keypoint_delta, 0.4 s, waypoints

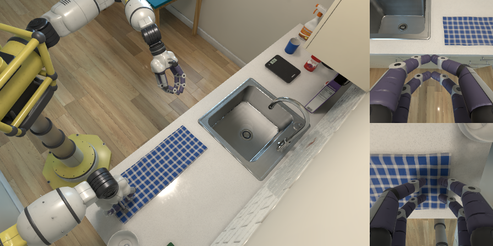R -227 1218 208, 1 100 1, -73 1 -69, 34, tips 30 -28 235, 29 32 236, -29 35 237, -29 -30 235. L 40 1124 814, 42 79 -45, -73 0 -68, 0, tips 30 9 234, 29 -13 234, -29 -11 234, -29 12 234. Camera 2160, 7 88 47, 100 -8 0

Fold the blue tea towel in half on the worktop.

R496494497508500507493500493t500493500i500503498m500500498r500495499 L500500500497499497503499503t500498499i500502499m500503498r500498499
